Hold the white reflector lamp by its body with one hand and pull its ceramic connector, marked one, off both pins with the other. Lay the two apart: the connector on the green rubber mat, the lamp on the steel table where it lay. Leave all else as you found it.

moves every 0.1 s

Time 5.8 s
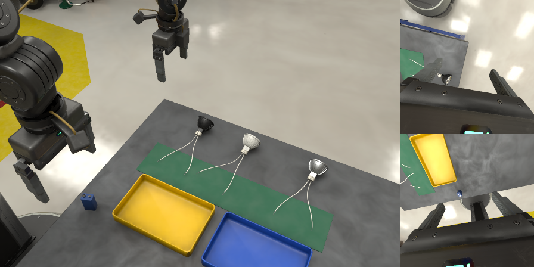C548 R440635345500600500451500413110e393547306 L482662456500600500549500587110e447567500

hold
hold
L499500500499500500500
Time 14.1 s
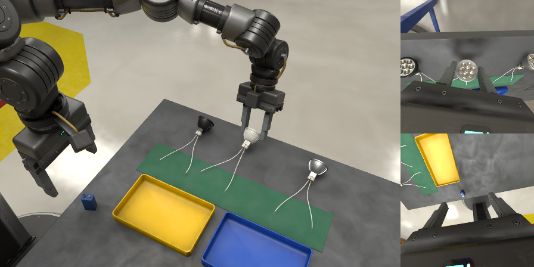C548 R441636347502600502452503413095e393548305 L534683411489592462575483436048e478602445

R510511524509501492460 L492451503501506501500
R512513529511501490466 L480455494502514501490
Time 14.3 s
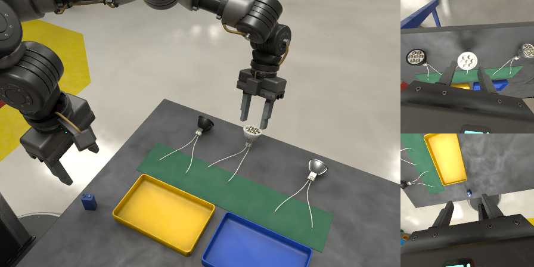C548 R444639354510599510451513414059e395551303 L532671411486592463571483431050e477595446

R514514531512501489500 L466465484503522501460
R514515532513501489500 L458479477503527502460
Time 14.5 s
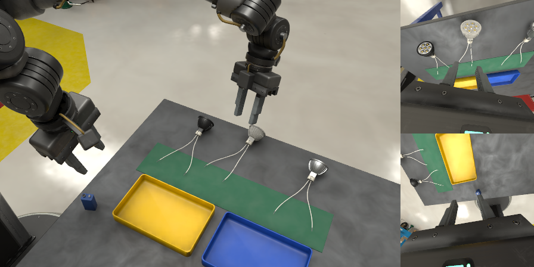C548 R446641359515598516452521415046e397555301 L527666409482593467562485423040e476587447

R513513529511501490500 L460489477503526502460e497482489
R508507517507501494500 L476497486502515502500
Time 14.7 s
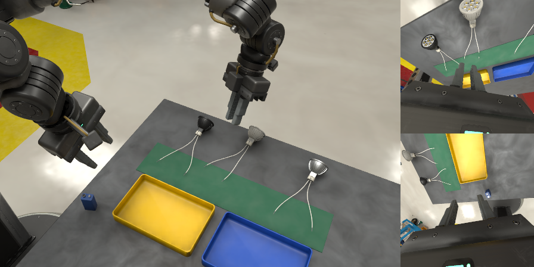C548 R449644365523595523453532417046e399559300 L519663404475593473547487413016e475583445

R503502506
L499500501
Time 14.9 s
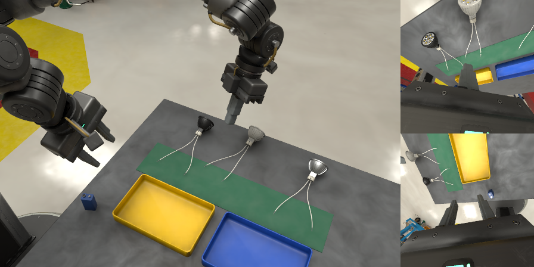C548 R450645366525594525453534419046e399560299 L517663403473593475543488411000e475583444

hold
L504502504500498500540
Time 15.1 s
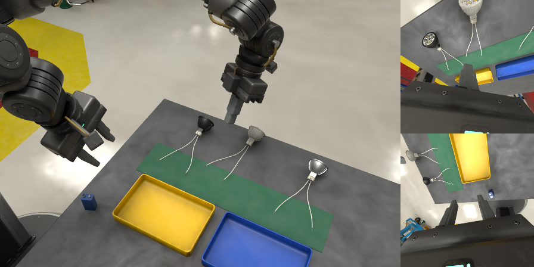C548 R450645366525593525453535419046e399560299 L517663404473593475543488411000e475583444

L512505510499494499540
L523510519498489499540
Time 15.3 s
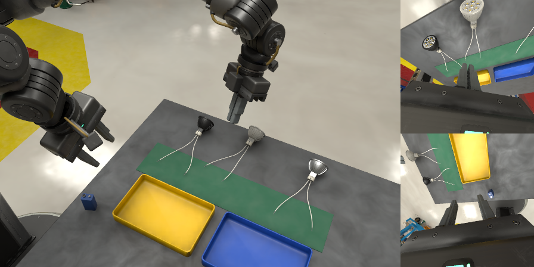C548 R450645366525593526453535419046e399560299 L520665406475593472548487413010e475584444

L532515528498485499540
L537517533498483499540
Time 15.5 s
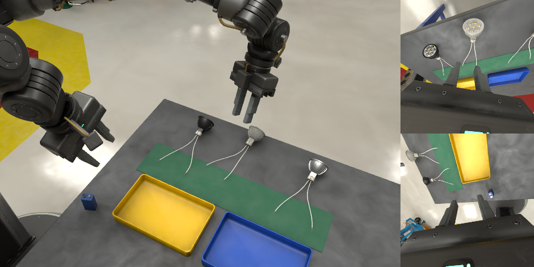C548 R450645366525593525453535419046e399560299 L527668412479592468557486419039e476588444

L538517532498482499536
L532514527498485499500
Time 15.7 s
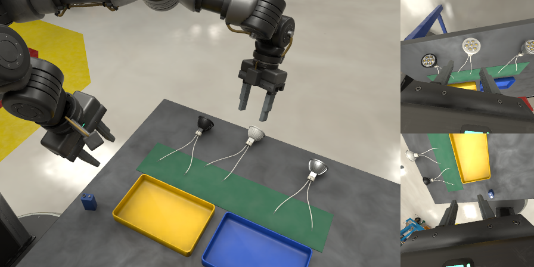C548 R450645366525593525453535419046e399560299 L535671418483592465567484427067e477595442

L523510519498489499500
L514505511499493499500
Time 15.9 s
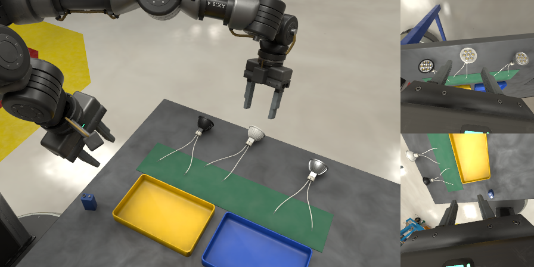C548 R450645366525593525453535419046e399560299 L538673421485592463570483431068e478601441

hold
hold
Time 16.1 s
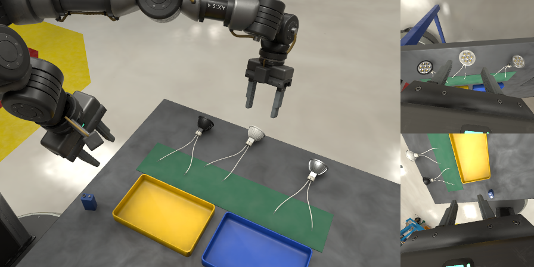C548 R450645366525593525453535419046e399560299 L540673422487592462572483433068e478602441

L500500499
hold
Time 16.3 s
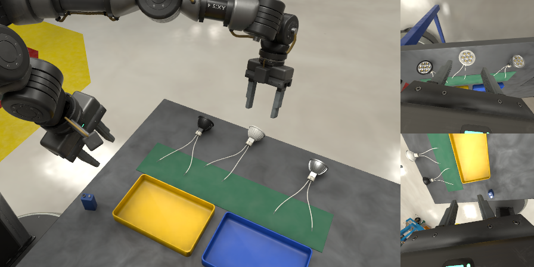C548 R450645366525593526453535419046e399560299 L540673422487592462572483433068e478602441

hold
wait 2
L499509498
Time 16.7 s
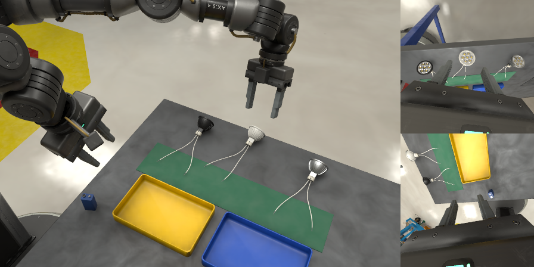C548 R450645366525593525453535419046e399560299 L540673422487592462572483433068e478602441

L499517496500499500500
L498522494
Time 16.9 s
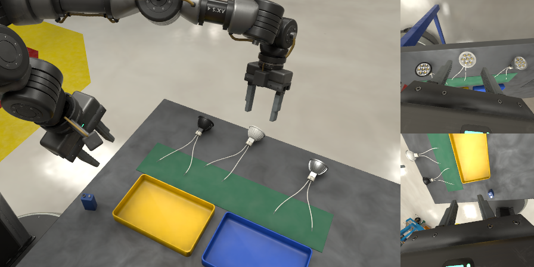C548 R450645366525593526453535419046e399560299 L540677421487592462573483433068e478605440

L498521493500499500500
L498519492
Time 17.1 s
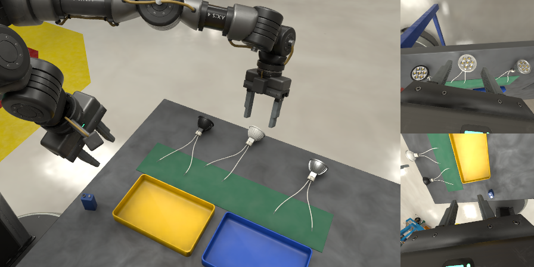C548 R450645366525593525453535419046e399560299 L539681420487592462573483434068e478607440

L498517492
L498515494
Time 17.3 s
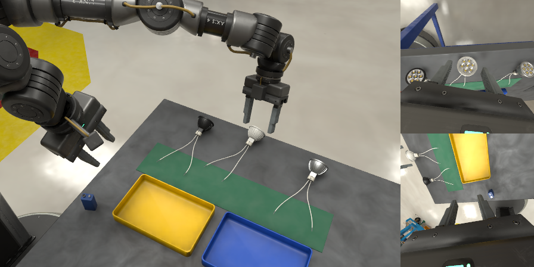C548 R450645366525593525453535419046e399560299 L539685418487592462573483434068e477610439

L498513495
L499507497
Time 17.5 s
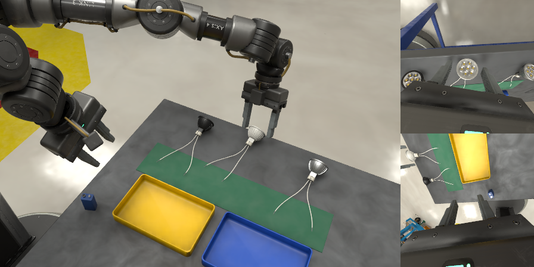C548 R450645366525593526453535419046e399560299 L538687417487592462573483434068e477612438

hold
L500500500
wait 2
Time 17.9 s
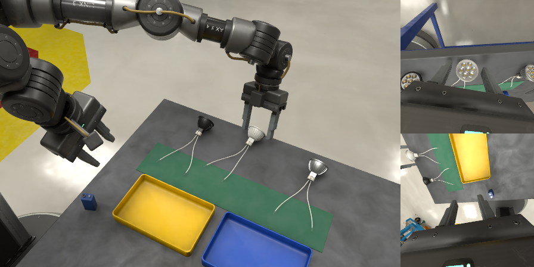C548 R450645366525593526453535419046e399560299 L538688417487592462573483434068e477612438

L500501499
L499502499500500500474
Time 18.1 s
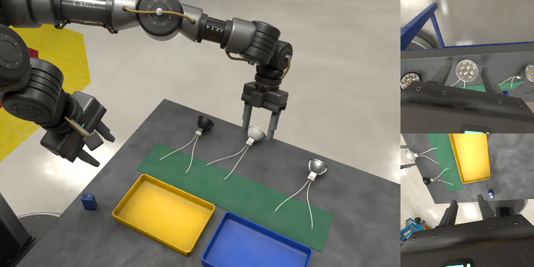C548 R450645366525593525453535419046e399560299 L538689417487592462573483434068e477612438

hold
hold
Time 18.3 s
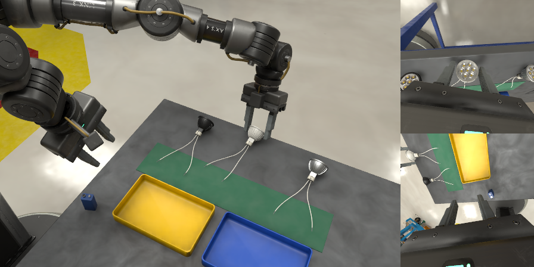C548 R450645366525593526453535419046e399560299 L538689417487592462573483434049e477612438

L500499500
hold
hold
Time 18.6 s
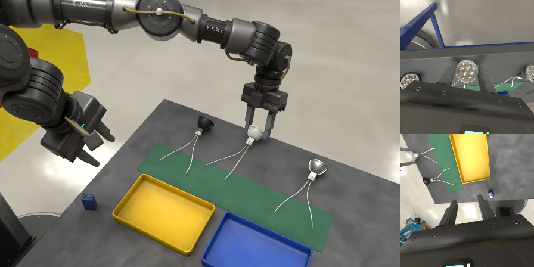C548 R450645366525593525453535419046e399560299 L538689417487592462573483434048e477612438

R500500501 L500498499
R502502505502500498500 L497488498e500491500
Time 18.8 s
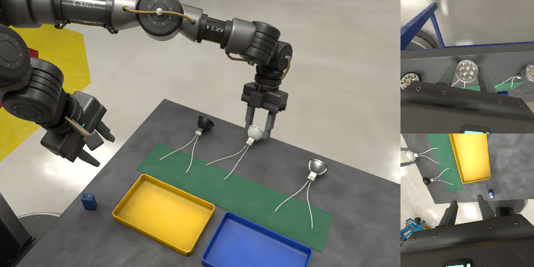C548 R450645366525593525453535419046e399560299 L538689417487592462573483434048e477612438

R505504511504500496500 L494476495
R507507516506500494500 L487463490500503500500
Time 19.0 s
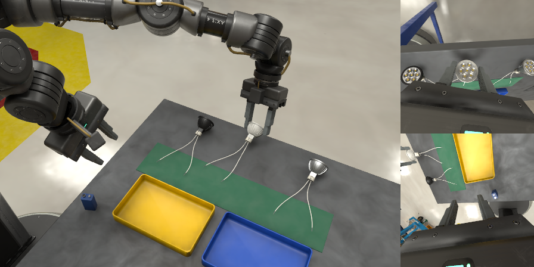C548 R452646369528592529455539420046e400562299 L537683415488592462573482434048e477609439

R509508520507500493500 L479456485501507501500
R509508521508500492500 L469459480502514501500
